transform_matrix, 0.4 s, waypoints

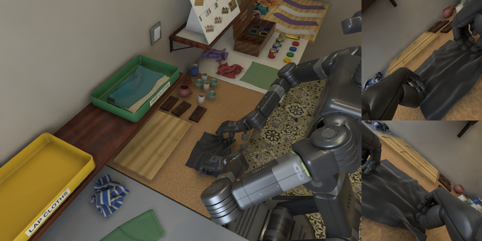R 384 -55 15, 10 4 -99, 99 9 11, 8, tips 15 38 123, 21 61 126, 4 62 126, -12 62 122, -28 64 109. L 372 132 13, 10 -4 -99, -99 11 -11, 0, tips 15 -43 122, 21 -56 124, 4 -58 124, -13 -54 121, -27 -57 109. Base. Camera 142 795 1047, 35 -60 -72, -87 -50 0
right matrix: -0.095 0.990 0.105 0.384 0.995 0.092 0.038 -0.055 0.028 0.108 -0.994 0.015; gripper: 0.008; thumb: 0.015 0.038 0.123; index: 0.021 0.061 0.126; middle: 0.004 0.062 0.126; ring: -0.012 0.062 0.122; little: -0.028 0.064 0.109
left matrix: -0.117 -0.988 0.102 0.372 -0.993 0.113 -0.044 0.132 0.031 -0.107 -0.994 0.013; gripper: 0.000; thumb: 0.015 -0.043 0.122; index: 0.021 -0.056 0.124; middle: 0.004 -0.058 0.124; ring: -0.013 -0.054 0.121; little: -0.027 -0.057 0.109
base: 0.000 0.000 0.000

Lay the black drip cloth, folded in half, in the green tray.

right matrix: -0.104 0.990 0.093 0.382 0.994 0.101 0.030 -0.055 0.020 0.095 -0.995 0.012; gripper: 0.025; thumb: 0.015 0.022 0.126; index: 0.021 0.062 0.126; middle: 0.004 0.062 0.125
left matrix: -0.116 -0.989 0.093 0.371 -0.993 0.112 -0.039 0.132 0.028 -0.097 -0.995 0.012; gripper: 0.006; thumb: 0.015 -0.037 0.124; index: 0.021 -0.056 0.125; middle: 0.004 -0.059 0.124; little: -0.028 -0.057 0.109
